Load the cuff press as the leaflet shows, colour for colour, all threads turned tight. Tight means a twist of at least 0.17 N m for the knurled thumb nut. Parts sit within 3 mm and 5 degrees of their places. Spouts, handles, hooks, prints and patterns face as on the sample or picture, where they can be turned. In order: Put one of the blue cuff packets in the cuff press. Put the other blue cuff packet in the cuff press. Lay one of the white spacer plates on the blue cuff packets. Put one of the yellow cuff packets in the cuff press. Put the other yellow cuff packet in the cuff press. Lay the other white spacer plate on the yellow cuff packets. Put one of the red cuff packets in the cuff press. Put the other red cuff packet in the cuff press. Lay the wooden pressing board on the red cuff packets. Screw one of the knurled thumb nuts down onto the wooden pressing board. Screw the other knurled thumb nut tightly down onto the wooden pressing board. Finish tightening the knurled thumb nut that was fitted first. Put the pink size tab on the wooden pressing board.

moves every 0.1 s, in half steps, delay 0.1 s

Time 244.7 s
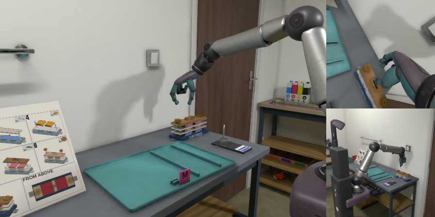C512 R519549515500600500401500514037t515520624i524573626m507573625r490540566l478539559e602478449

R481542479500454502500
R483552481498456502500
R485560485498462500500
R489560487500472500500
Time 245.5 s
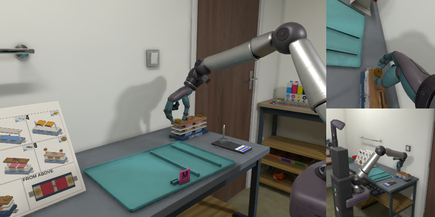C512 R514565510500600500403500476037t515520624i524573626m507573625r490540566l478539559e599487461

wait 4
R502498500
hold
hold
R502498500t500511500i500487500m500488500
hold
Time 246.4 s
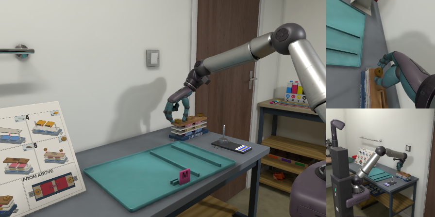C512 R514565510500600500403500476037t515521624i524573626m507572625r490540566l478539559e599487461

Rt500511500i500487500m500487500
Rt500499500i500498499m500497500
Rt501510497i499493497m499495497r500500499
Rt502522492i498488495m499491494r500500497l501500498
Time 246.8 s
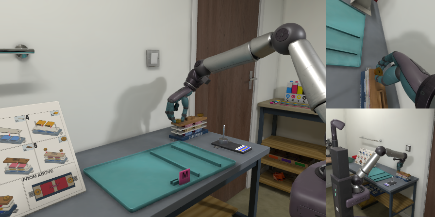C512 R514565511500600500403500476022t515526625i525563626m507563627r490540566l478539559e599487461

Rt504530488i497484494m499487493
Rt503529489r500500497l501501497
R502498500500508502500i497484495r500500497
R502498500502524500500l501500498
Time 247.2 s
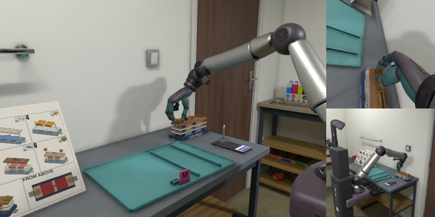C512 R514566511500600500403500476019t515529624i524563625m506562625r490540563l479540557e599487461

R504498500502538500500r500500497l500500498
R502498500500544500500
R502498500500546500500t506528490m499486494r500500497l500500498
R502498500500546500500
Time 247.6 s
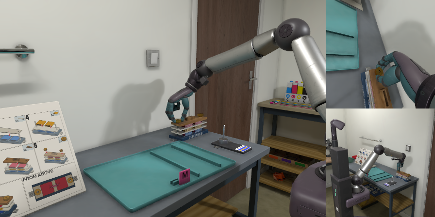C512 R514566510500600500400500498018t511529624i525561626m507563625r490540560l479540554e599482455

R502498502502546500500t510528490r500501498l500501498
R502498502502546500500
R504498502502540500500
R504498500500532500500t512528489i495485494r499501499l500501499
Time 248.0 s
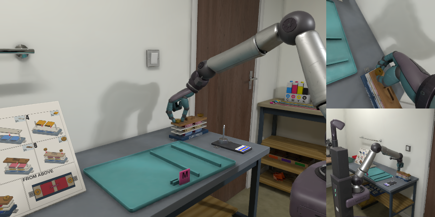C512 R514566510500600500403500525017t509529624i526561626m506562625r490541557l478541552e598478448

R504498500500522500500
R502498500500518500500t514528490i496484494
R502498500500516500500r500501499l500500499
R502498500500516500500
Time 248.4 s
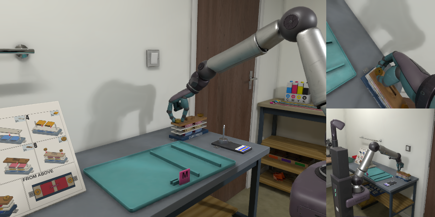C512 R514566510499600500408500538018t510529624i525562626m506562625r490542557l478542551e597477444

R502498500500516500500t515528489r500501499
R502498500500516500500
R502498498500516500500
R502498498500516500500
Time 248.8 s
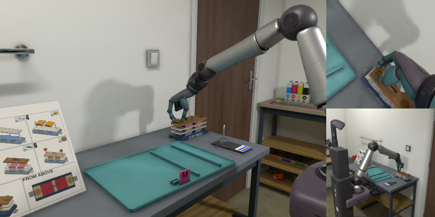C512 R514566511499600500412500547018t511529624i526562626m506562625r490543556l478542551e595476442

R502498498502516500500t515529489i495483493
R502498498500516500500
R502498498500522498500
R502498498500532500500
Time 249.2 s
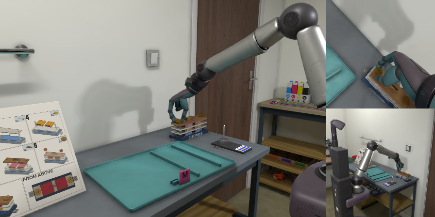C512 R514566511499600500416499555018t512529624i524562626m506562625r490543556l478542551e593476439

R500498498500536500500
R500498498500530500500
R500498498500522500500t515529488
R500498498500518500500
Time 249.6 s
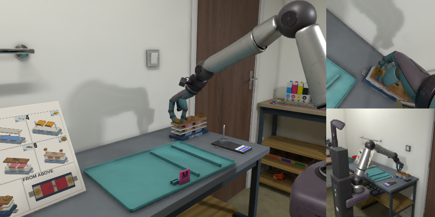C512 R514566511499600500428500569018t512529624i524562626m506562625r490543556l478542551e589475433

R500498498500516500500
R500498498500516500500
R500498498500516500500
R500498498500516500500
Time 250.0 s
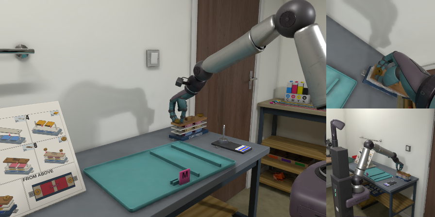C512 R515566511499600500435500576018t513529624i524562626m506562625r490543556l478542551e587475431

R500498498500516500500
R500498498500516500500
R500498498500518500500
R500498498500518500500t516529488i496481493
